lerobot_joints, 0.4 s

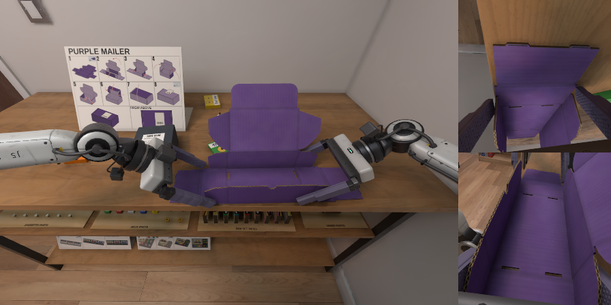R joints 64 52 -68 82 -52 73 -80, 485 -145 20, -11 81 -57, 99 13 0, 126. L joints 94 63 -107 120 -79 34 -22, 448 106 24, 25 -66 -71, 93 36 0, 128. Torso joints 283. Base. Head 6 43. Camera 152 8 417, 73 7 -68, 10 -99 0
{"right_j1.pos": 63.8, "right_j2.pos": 52.1, "right_j3.pos": -68.3, "right_j4.pos": 82.3, "right_j5.pos": -52.0, "right_j6.pos": 72.8, "right_j7.pos": -79.7, "right_grip.pos": 98, "left_j1.pos": 94.1, "left_j2.pos": 63.4, "left_j3.pos": -106.8, "left_j4.pos": 119.8, "left_j5.pos": -79.2, "left_j6.pos": 34.4, "left_j7.pos": -21.9, "left_grip.pos": 100, "t1.pos": 282.6, "forward.pos": 0.0, "left.pos": 0.0, "turn_left.pos": 0.0, "pan.pos": 5.8, "tilt.pos": 42.9}

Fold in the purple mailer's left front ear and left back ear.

{"right_j1.pos": 63.7, "right_j2.pos": 52.2, "right_j3.pos": -68.3, "right_j4.pos": 82.4, "right_j5.pos": -52.1, "right_j6.pos": 72.6, "right_j7.pos": -79.7, "right_grip.pos": 96, "left_j1.pos": 89.5, "left_j2.pos": 57.0, "left_j3.pos": -100.7, "left_j4.pos": 108.6, "left_j5.pos": -63.8, "left_j6.pos": 42.3, "left_j7.pos": -44.3, "left_grip.pos": 100, "t1.pos": 282.5, "forward.pos": -0.1, "left.pos": -0.1, "turn_left.pos": 0.0, "pan.pos": 5.8, "tilt.pos": 42.9}
